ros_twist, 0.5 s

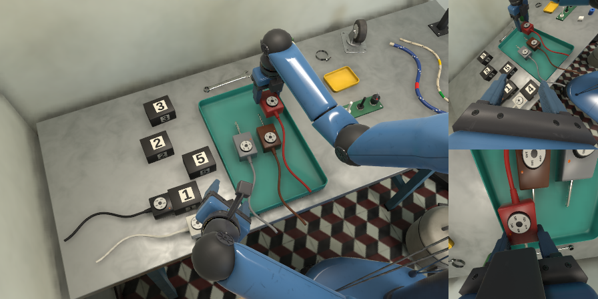R 181 -712 74, 1 -3 -100, 100 -1 1, 55. L 438 -382 255, -36 -63 -69, -55 74 -38, 68. Camera 555 -101 1033, -17 -44 -88, -93 37 0

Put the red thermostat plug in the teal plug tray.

right_twist: {linear: {x: -0.005, y: -0.005, z: -0.085}, angular: {x: 0.00, y: 0.01, z: 0.01}}
right_gripper: {position: 0.045}
left_twist: {linear: {x: 0.000, y: 0.000, z: 0.000}, angular: {x: 0.00, y: 0.00, z: 0.00}}
left_gripper: {position: 0.068}
